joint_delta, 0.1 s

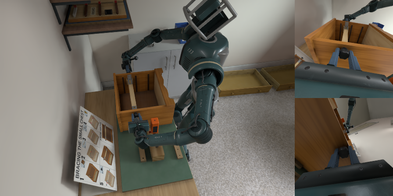R joints 72 26 -111 47 11 83 159, 515 -68 979, -25 97 -1, 18 5 98, 29. L joints 58 81 -92 89 -3 61 -126, 415 316 979, 28 -93 -24, -96 -26 -9, 29. Torso joints 454. Base. Camera 297 946 1850, 5 -67 -75, -100 -8 0

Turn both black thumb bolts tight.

R497499502496502506499510 L503501499501493499509510
